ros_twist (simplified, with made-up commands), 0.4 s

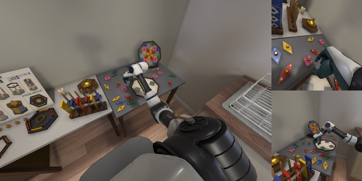R 574 -304 871, 3 2 -100, 88 48 4, 11, tips 16 27 123, 16 63 124, 7 43 73, -10 40 65, -22 39 59. Base. Camera 79 -47 1433, 53 -37 -76, -55 -84 2

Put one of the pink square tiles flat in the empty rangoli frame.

twist: {linear: {x: 0.054, y: 0.057, z: -0.054}, angular: {x: 0.00, y: 0.00, z: 0.00}}
gripper: {position: 0.017}
thumb: {thumb_x: -0.003, thumb_y: -0.015, thumb_z: 0.004}
index: {index_x: -0.002, index_y: 0.019, index_z: 0.003}
middle: {middle_x: 0.000, middle_y: 0.000, middle_z: 0.000}
ring: {ring_x: 0.000, ring_y: 0.000, ring_z: 0.000}
little: {little_x: 0.000, little_y: 0.000, little_z: 0.000}
cmd_vel: {linear: {x: 0.000, y: 0.000}, angular: {z: 0.000}}
